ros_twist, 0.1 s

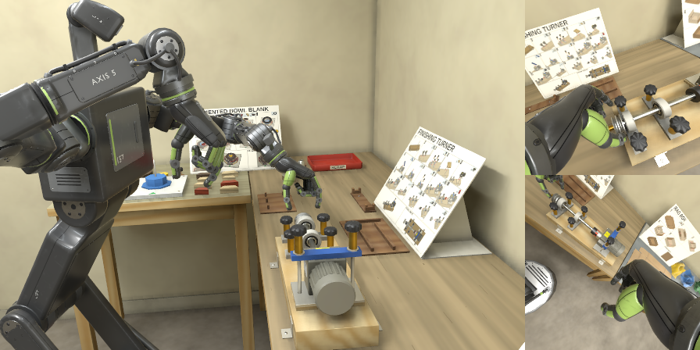R 386 -300 1168, -33 -10 -94, 90 27 -34, 26, tips 15 18 124, 15 75 126, 7 44 74, -10 40 66, -22 39 60. L 532 118 958, 11 -39 -92, -96 -26 0, 41, tips 15 -8 125, 15 -85 125, 6 -43 74, -10 -40 66, -21 -39 60. Base. Camera 677 -1043 1407, -21 93 -29, 98 20 -5

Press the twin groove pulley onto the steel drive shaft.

right_twist: {linear: {x: 0.000, y: 0.000, z: 0.000}, angular: {x: 0.00, y: 0.00, z: 0.00}}
right_gripper: {position: 0.026}
right_thumb: {thumb_x: 0.000, thumb_y: 0.000, thumb_z: 0.000}
right_index: {index_x: 0.000, index_y: 0.000, index_z: 0.000}
right_middle: {middle_x: 0.000, middle_y: 0.000, middle_z: 0.000}
right_ring: {ring_x: 0.000, ring_y: 0.000, ring_z: 0.000}
right_little: {little_x: 0.000, little_y: 0.000, little_z: 0.000}
left_twist: {linear: {x: 0.000, y: -0.004, z: -0.049}, angular: {x: 0.00, y: 0.00, z: 0.00}}
left_gripper: {position: 0.041}
left_thumb: {thumb_x: 0.000, thumb_y: 0.000, thumb_z: 0.000}
left_index: {index_x: 0.000, index_y: 0.000, index_z: 0.000}
left_middle: {middle_x: 0.000, middle_y: 0.000, middle_z: 0.000}
left_ring: {ring_x: 0.000, ring_y: 0.000, ring_z: 0.000}
left_little: {little_x: 0.000, little_y: 0.000, little_z: 0.000}
cmd_vel: {linear: {x: 0.000, y: 0.000}, angular: {z: 0.00}}
